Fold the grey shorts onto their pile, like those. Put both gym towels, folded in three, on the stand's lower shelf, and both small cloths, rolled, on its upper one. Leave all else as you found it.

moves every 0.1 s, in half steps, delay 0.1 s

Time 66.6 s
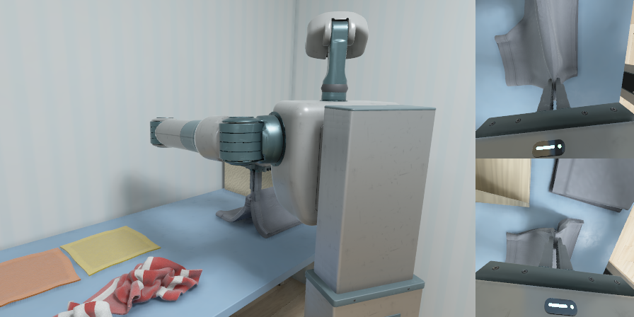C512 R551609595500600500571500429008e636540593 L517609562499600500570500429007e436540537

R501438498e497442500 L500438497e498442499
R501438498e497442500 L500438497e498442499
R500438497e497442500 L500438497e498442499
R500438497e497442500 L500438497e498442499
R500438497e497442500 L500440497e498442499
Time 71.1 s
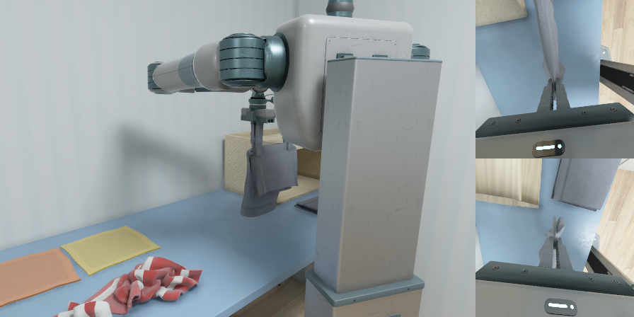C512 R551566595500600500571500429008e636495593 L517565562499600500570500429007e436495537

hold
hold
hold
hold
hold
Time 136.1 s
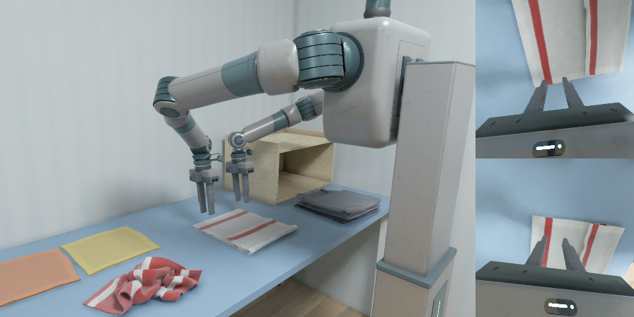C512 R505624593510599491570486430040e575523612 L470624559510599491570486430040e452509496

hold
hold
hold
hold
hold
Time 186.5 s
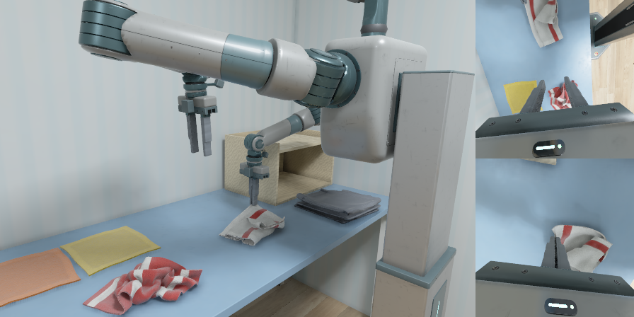C512 R517625589500600500571500429003e590528621 L472553504509599509571500430050e439475418

L595514545514492457500e492528519
L601510550515490453500e491534518
L606504556516486448500e491540518
L608496561517482444500e492542519
L606488566516476441500
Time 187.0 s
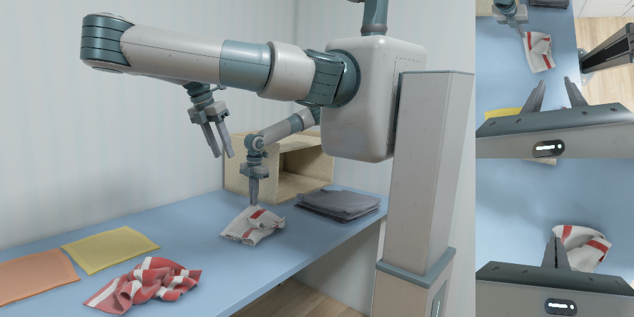C512 R517625589500600500571500429003e590528621 L491556513537591519573484433050e437482422

L599480574516472438500
L592472581516466436500e493564518
Re496494499 L578468588514460434500e495564516
L560466591512454433500e497568513
L541466596511448435500e500570516
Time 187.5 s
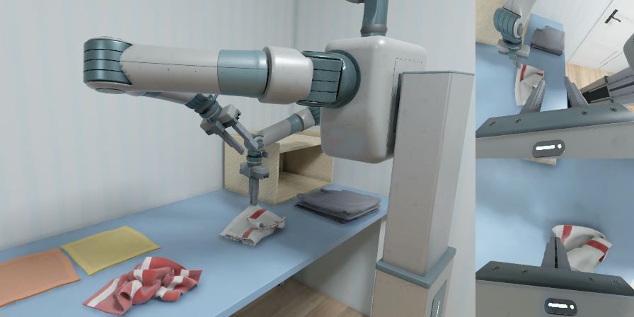C512 R517625589500600500571500429003e590528621 L511553529566565538573459445050e435492425

L518472599508444435500e501574511
L494482600503438436500e504578511
L470494602497432436500e505578509
L445502604490426436500e507576513
L420512603483422435500
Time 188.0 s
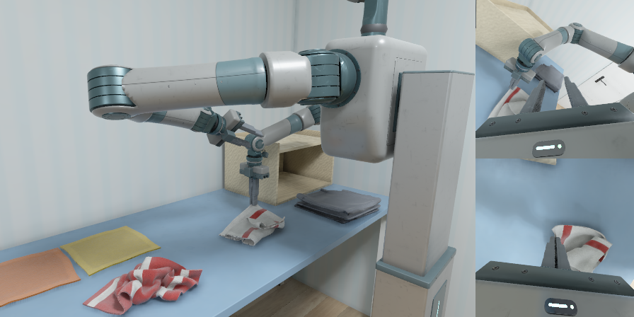C512 R517625589500600500571500429003e590527621 L514548549567532567563428471050e436506428

L401530598476418434500
L387554584469416437500e507556523
L380584563462414439500e508556525
R503498500 L379614539454414443500e510556523
L384640510450416447500e513556523
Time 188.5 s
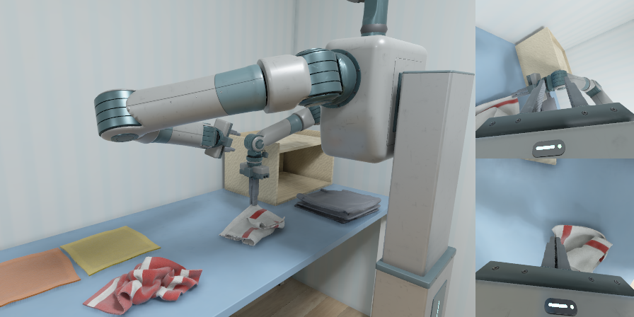C512 R517625589500600500571500429003e590528621 L496553567536522591533406509050e437518432

L400638494447422450500e509542530
L418618488449432452500e504520539
L437592486452438454500e500504548
L451578481452442457500e496492550
L467572471453446460500
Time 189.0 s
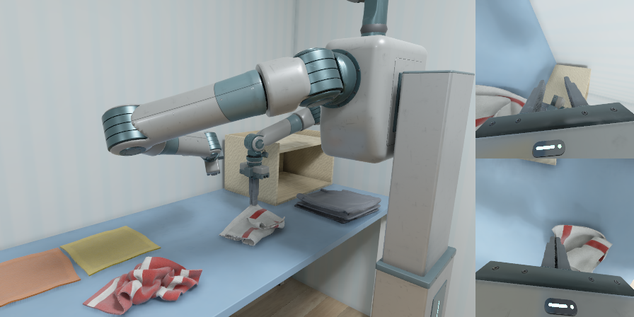C512 R517625589500600500571500429003e590527621 L473580569497550586476416548050e438525438

L479568463452450461500
L489564453452454464500
L500556446454456468500
L509548441454460471500
L516540438454462474500
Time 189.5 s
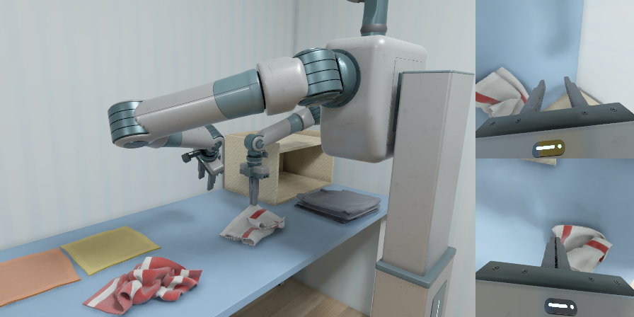C512 R517625589500600500571500429003e590527621 L468595562488578561437446556050e438523447

L520532437455466477500
L526524436458470479500
L527516437461474482500
L529510441463476483500
L529506444463480486500
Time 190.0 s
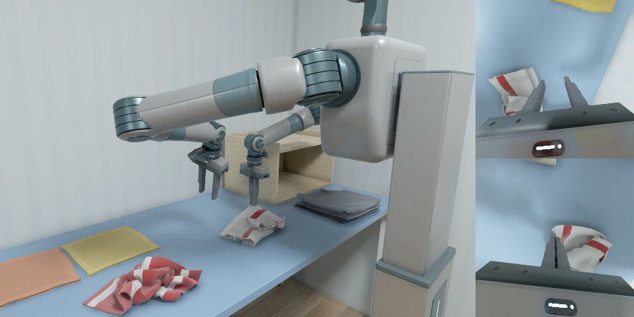C512 R517625590500600500571500429003e590527621 L472602549491594532417475550050e438520454

L528500448467482487500
L526496454472486490500
L522494459476488491500
L520494465479490494500
L517494473482492493500
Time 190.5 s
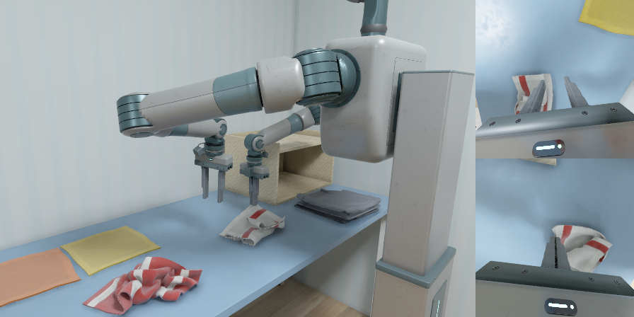C512 R517625590500600500571500429003e590527621 L477602539497600510410493543050e438519460

L515494478485494496500
L510496485
hold
hold
hold
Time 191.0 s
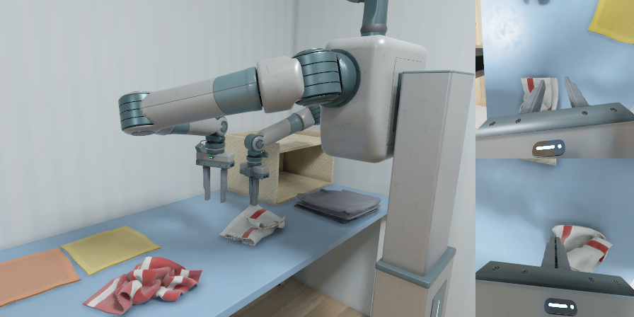C512 R517625590500600500571500429003e590527621 L480602535500600500408500539050e439518462

hold
L509518515500500497493
L518536529498500496487
L523552542497500495500
L522558546498500496493
L522558546498500496500
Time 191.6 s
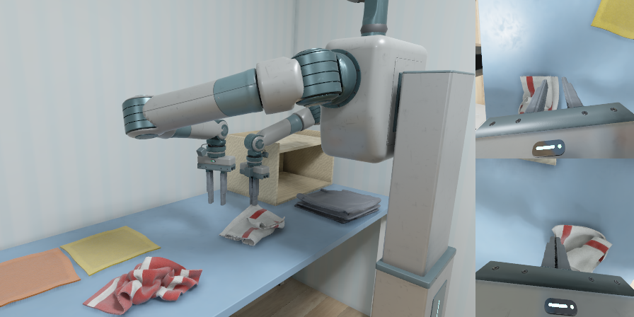C512 R517625589500600500571500429003e590527621 L481606538502600499408502539037e440521466

L523560544499500494493
L525560543499500494500
L522562540499500494500e529538547
L518566535e529536544
L513570528
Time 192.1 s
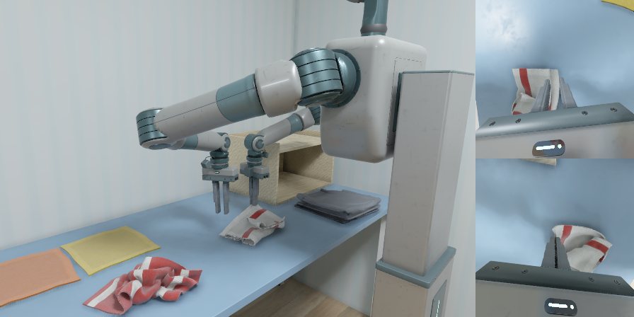C512 R517625590500600500571500429003e590527621 L486619547506600497408507539023e446530475

L509572520
L506570512
L503550505
hold
L500508500
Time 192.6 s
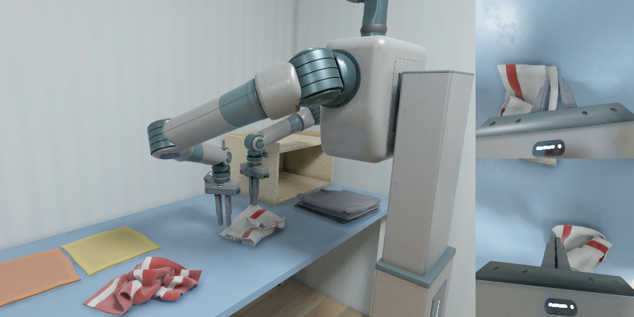C512 R517625590500600500571500429003e590527621 L488634552507600497408507539023e451538480

hold
hold
hold
L502504497
L502512497
L504518495
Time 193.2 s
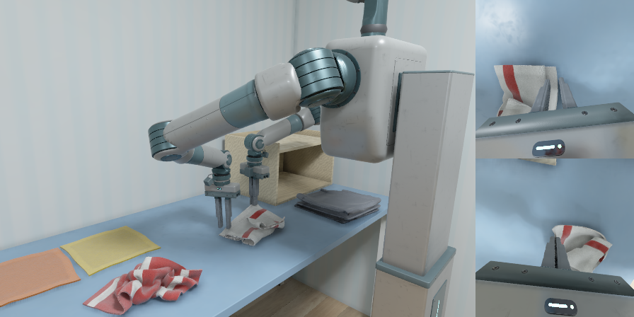C512 R517625590500600500571500429003e590527621 L488636552507600497408507539023e451538480

L505520497
hold
hold
L501500498
hold
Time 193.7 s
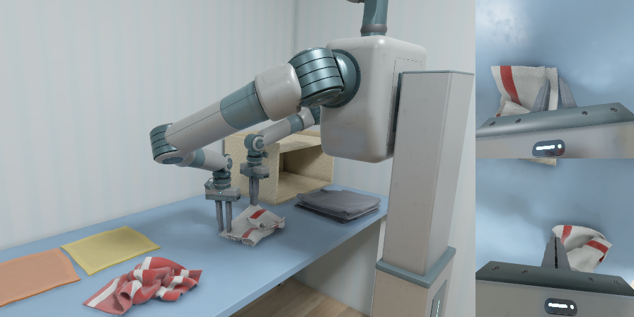C512 R517625590500600500571500429003e590527621 L488639552507600497408507539023e452540480

hold
L501500498
L501502498
L501504498
L501504498
L501504498
L501504498
hold
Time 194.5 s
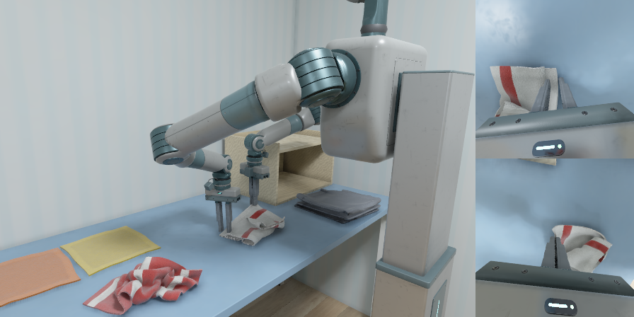C512 R517625590500600500571500429003e590527621 L488639552507600497408507539023e453541480

hold
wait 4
L502502497500500500494
L505502497
L505502497500500500494
L507502495
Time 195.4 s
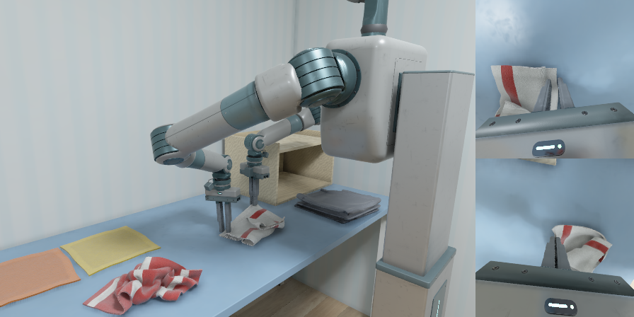C512 R517625590500600500571500429003e590528621 L488640552507600497408508539017e453541481

L508502496502500501496
L508502496
L508504496
L508502496
L507502495
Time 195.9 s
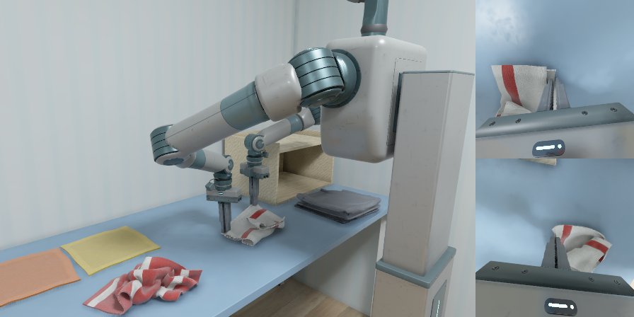C512 R517625589500600500571500429003e590527621 L489640551506600498408507539007e453541480

L507504495
hold
hold
L504502495
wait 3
R505486497 L498476496499510504500
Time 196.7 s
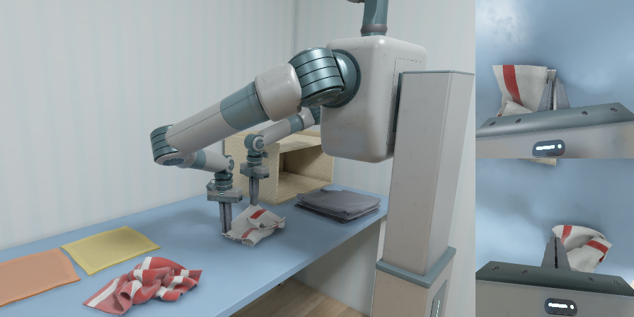C512 R517625590500600500571500429003e590528621 L490639551507600498408507539007e453541480

R511472496 L495448493501520508500
R516460492 L495424493504526511495
R517454491 L496414492504526511500
R519448489502498501500 L497412490504526508500
R520446488503498502500 L499412489502526507500
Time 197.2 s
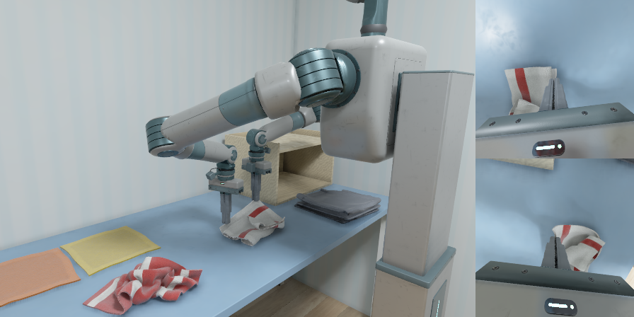C512 R519619589500600500571500429003e592525623 L489628550500600499414501551002e450535480

R521444486 L500414487502524504500e478442498
R521440486503500502500 L502414488502524504500
R520438488503500502500 L502414488502522504500
R518436487503500502500 L504414488502522504500
R517434488503500502500e511462512 L504412488502518504500
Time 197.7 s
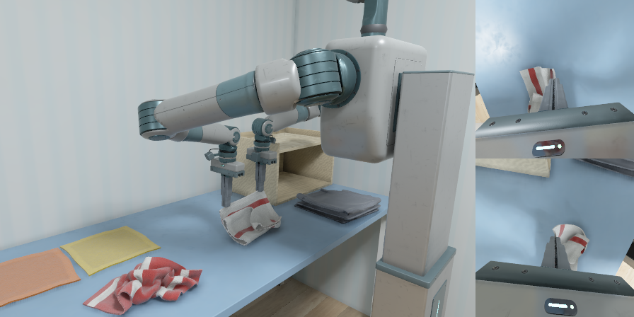C512 R523607586498600502571503430003e595519626 L489610548497600502424497565002e445524479

R516430490e507456511 L503412490502514501500
R515426491 L502412491
R512422492 L502414491500504500500
R511418493 L502414491
R509414495 L502414491
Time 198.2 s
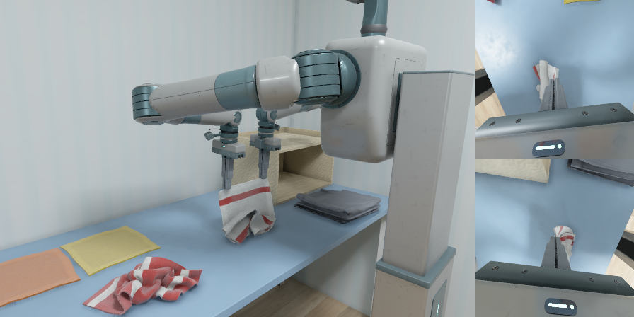C512 R525593584496600503571505429003e597510628 L489592547497600504429495571002e442513477

R511414496 L502414491
R510418497 L501416493e496446502
R508442499 L501440493
R506466499
hold
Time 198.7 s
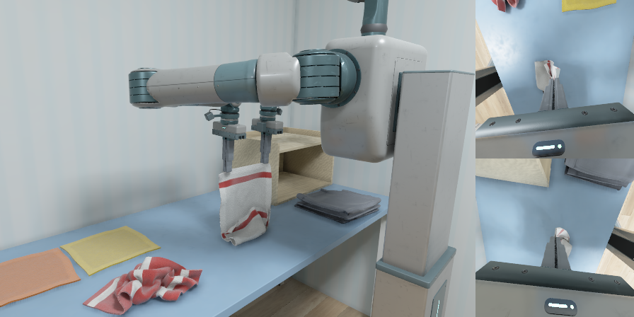C512 R527577583496600503571505429003e599501629 L490577546497600504430495571002e441503476

hold
hold
L498500496499500502500
R504500501
hold
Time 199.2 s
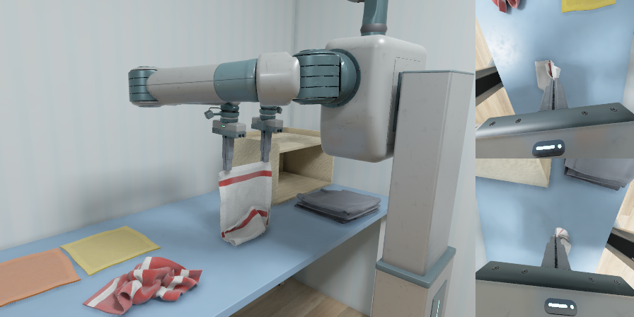C512 R527576583496600503571505429003e599500629 L490576546497600504430495571002e440502476

hold
hold
hold
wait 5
R496470505 L498470503
R488438508503500500500 L494440513
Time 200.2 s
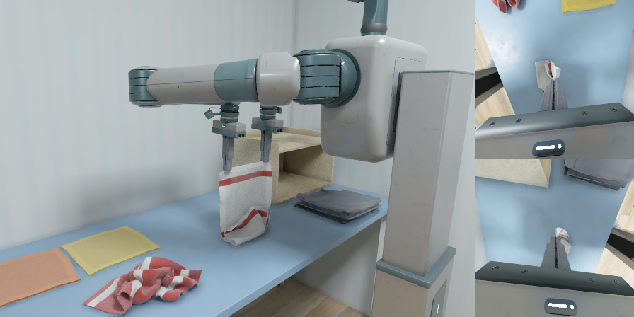C512 R527576583496600503571505429003e599500629 L490576546497600504430495571002e440502476

R482412513504500501500 L489414520500500503500
R480406515503500502500e494442498 L484406520502500504500
R479404519505500504500 L481402521503500505500
R478402521505498504500 L480402522503500505500
R477402523505498504500 L478404524503500505500
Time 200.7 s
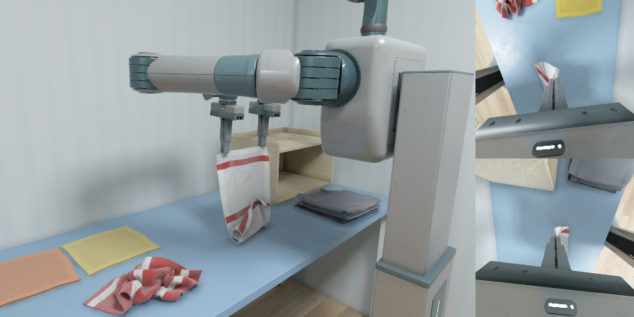C512 R523559587495600505571507429003e598490629 L487559550494600505430493571002e441493478

R477404523505500504500 L478406524505500504500e508444506
R474406526505500504500 L474406526505500504500e509440505
R473408527506500505500 L473406527505500504500e509446505
R468410531506500505500 L468408531505500507500e511452509
R465412534506500505500 L465412534505502507500e513454510
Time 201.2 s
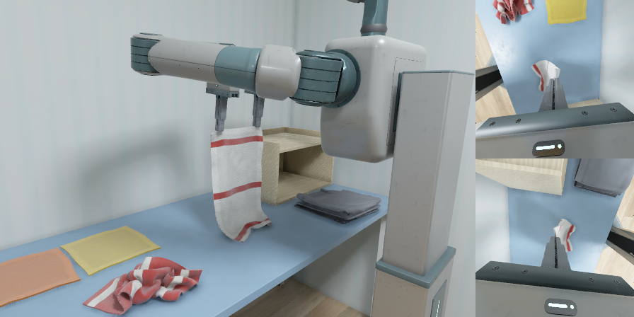C512 R517540592492599508571511430003e597479627 L481539556492599507430489570002e442480479

R462416538508500506500 L462416538505502507500
R459418542507500508500 L458418540506500505500
R456420542507500508500 L457420545508500506500
R457420545505500507500 L455422543507500508500
R454422545508500506500e472462480 L454422545507500508500
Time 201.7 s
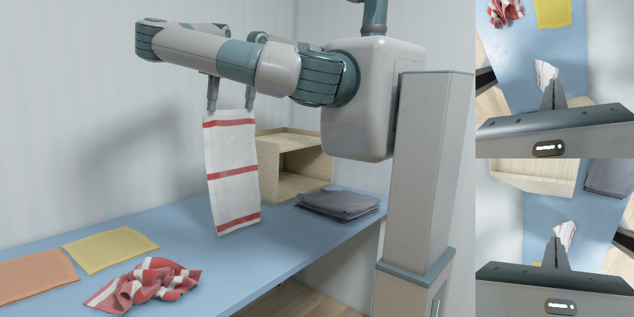C512 R509523601488599512570516430003e595471625 L473523565488599511431484570002e445471481

R457426545e475462480 L456426542505500507500
R469446532506500505500 L469446529
hold
L495488503503500502500
hold
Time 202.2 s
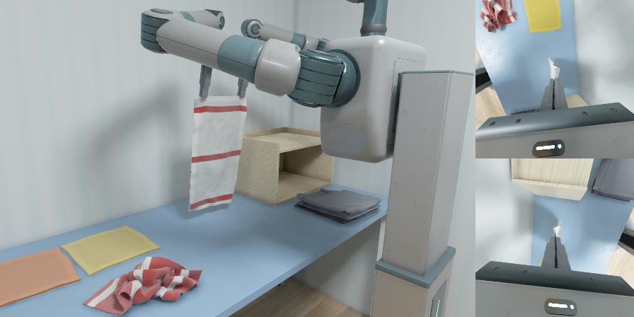C512 R502512608486598515569520431003e591464622 L466511571485598513431480570002e448465484

hold
hold
hold
hold
R501498496
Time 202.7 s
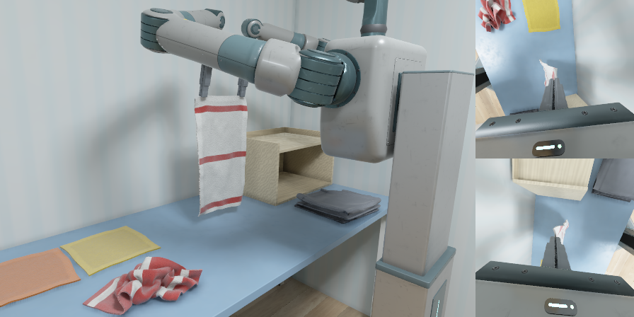C512 R502512608485598515569521431003e591464622 L466511572485598514431479570002e448465484

hold
L502498497
hold
hold
hold
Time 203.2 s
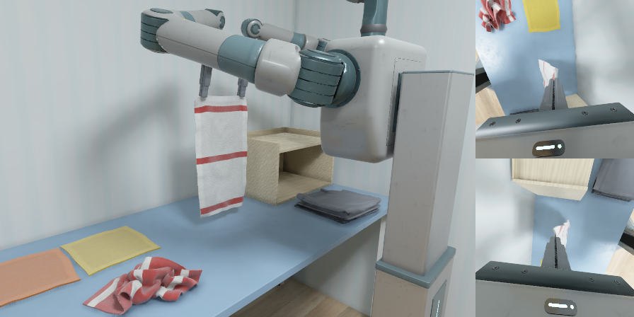C512 R501512608485598515569521431003e591464622 L466511571485598514431479570002e448465484

hold
hold
hold
hold
hold
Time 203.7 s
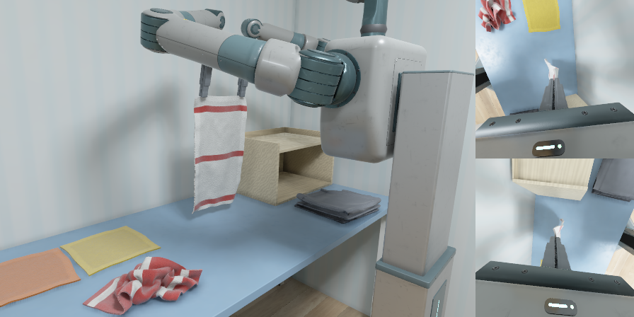C512 R501512608485598515569521431003e591464622 L466511572485598514431479570002e448465484

hold
hold
hold
hold
hold
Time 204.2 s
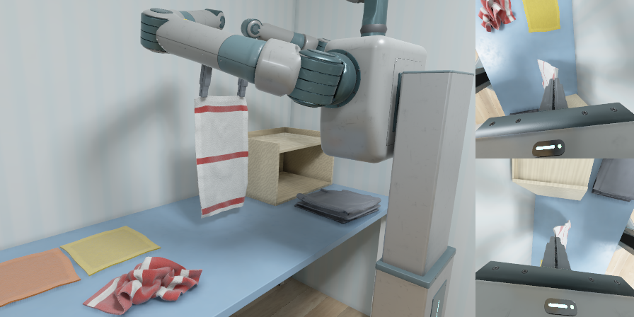C512 R501512608485598515569521431003e591464622 L466511572485598514431479570002e448465484

hold
hold
hold
hold
hold
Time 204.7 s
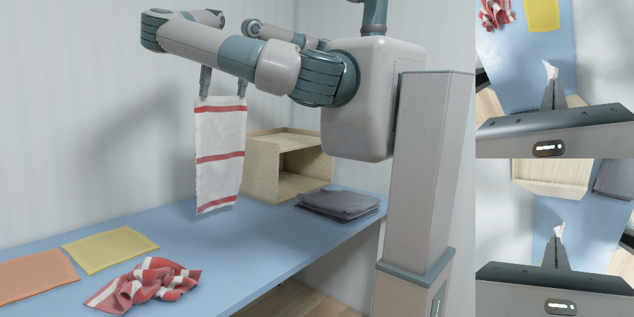C512 R501512608485598515569521431003e591464622 L466511572485598514431479570002e448465484

hold
hold
hold
hold
hold
